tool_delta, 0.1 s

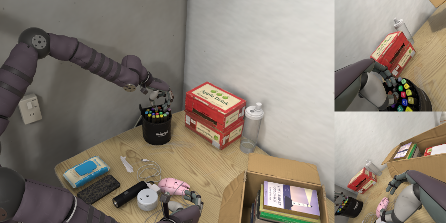R 41 811 694, -22 35 91, 96 22 15, 46, tips 15 12 139, 24 72 140, 7 73 140, -9 32 70, -22 32 63. L -18 846 1209, 3 100 9, -93 6 -36, 21, tips 14 -24 139, 23 -60 141, 7 -59 141, -9 -32 70, -22 -32 63. Camera 1016, 1 58 81, 100 -1 0

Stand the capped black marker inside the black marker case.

R500500500500500500501t501499500i500500500m500501500r500500500l500500500 L499500487500500500501t500500500i500500500m500500500r500499499l500500499
